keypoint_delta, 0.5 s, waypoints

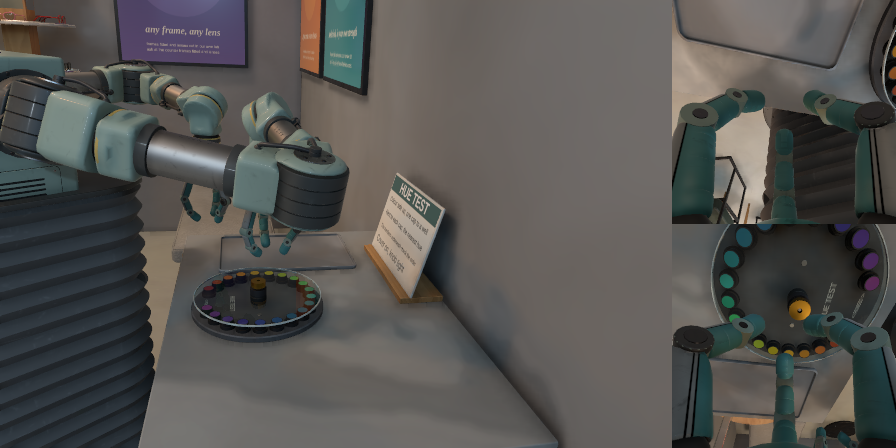R -111 359 891, 0 100 0, -98 0 19, 39, tips 0 -28 147, 24 14 146, -24 15 147. L -273 372 1099, 0 100 0, 80 0 -61, 39, tips 0 28 147, 24 -14 147, -24 -13 146. Base. Camera 491, 1 33 94, 100 -5 0

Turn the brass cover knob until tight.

R584453512503501501494500501t500500500i500500500m500501500 L500500500496500503503500497t500499500i500500500m500500500 B500500501
